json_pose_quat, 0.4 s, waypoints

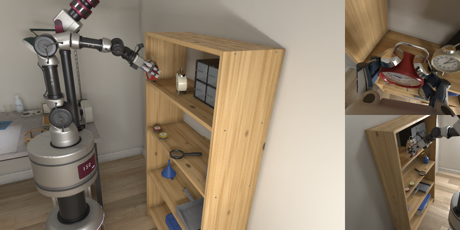R 402 361 1293, 51 64 -57, 77 -64 -2, 100. Camera 955 -910 1616, -29 87 -40, 94 33 3
{"arm": {"position": [0.402, 0.361, 1.293], "rotation": [0.205, -0.804, -0.373, -0.414], "gripper": 0.100}}

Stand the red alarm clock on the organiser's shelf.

{"arm": {"position": [0.441, 0.450, 1.297], "rotation": [0.226, -0.784, -0.400, -0.417], "gripper": 0.082}}
